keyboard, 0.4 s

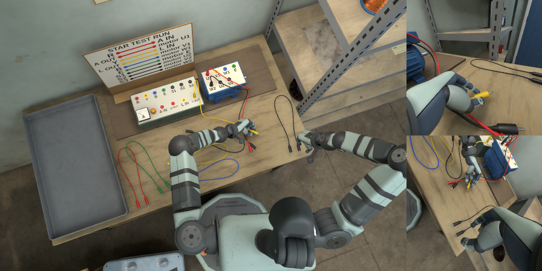R 412 1297 267, 17 94 -28, -54 33 78, 17, tips 13 19 104, 12 60 105, 6 36 62, -8 34 55. L 224 1420 366, 66 71 -25, -36 1 -93, 1, tips 13 -30 104, 14 -50 105, 6 -37 53, -8 -36 47. Base. Camera 2268, 0 97 24, 100 0 0

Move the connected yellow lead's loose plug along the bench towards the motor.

L> d8 r2 w31 q13 x1
